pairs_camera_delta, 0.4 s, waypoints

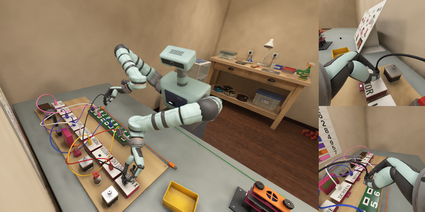R -280 -26 759, -56 82 -12, -73 -42 53, 5, tips 14 27 104, 14 50 105, 6 38 52. L -120 263 519, -54 83 -16, -76 -39 53, 5, tips 13 -27 104, 13 -50 105, 6 -38 53. Base. Camera 565, 12 -85 -51

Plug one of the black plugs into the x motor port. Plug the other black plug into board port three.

R: position x=+0 y=+0 z=+0 rotation rx=+0.3 ry=-0.3 rz=+0.0 grip=-5 thumb thumb_x=+1 thumb_y=+14 thumb_z=-5 index index_x=+2 index_y=-15 index_z=-6 middle middle_x=+0 middle_y=+0 middle_z=+0 | L: position x=+0 y=+3 z=+2 rotation rx=+0.1 ry=+0.0 rz=-0.1 grip=-5 thumb thumb_x=+2 thumb_y=-15 thumb_z=-5 index index_x=+2 index_y=+15 index_z=-6 middle middle_x=+0 middle_y=+1 middle_z=+1 | base forward=+0 left=+0 turn_left=+0.0
